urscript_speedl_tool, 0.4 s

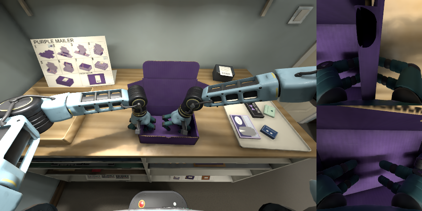R 73 501 289, -26 97 1, -97 -26 3, 41, tips 19 -31 114, 19 26 111, -19 26 111, -19 -30 114. L -76 510 293, 0 100 0, -100 0 4, 9, tips 19 13 106, 19 -13 105, -19 -12 104, -19 12 104. Base. Head 0 49. Camera 511, 0 75 66, 100 0 0

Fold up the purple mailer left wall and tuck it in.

speedl(in_tool([-0.005, 0.025, -0.164, 0.01, 0.00, 0.00]), a=5) # right
rq_move(181) # right
set_thumb([0.000, 0.034, -0.012]) # right
set_index([0.000, -0.017, -0.004]) # right
set_middle([0.000, -0.018, -0.004]) # right
set_ring([0.000, 0.028, -0.013]) # right
speedl(in_tool([0.001, -0.001, -0.018, 0.00, 0.00, 0.00]), a=5) # left
rq_move(232) # left
set_thumb([0.000, -0.009, 0.010]) # left
set_index([0.000, -0.013, 0.014]) # left
set_middle([0.000, -0.013, 0.014]) # left
set_ring([0.000, 0.010, 0.013]) # left
set_base([0.000, 0.000, 0.000])
set_head([0.00, 0.00])
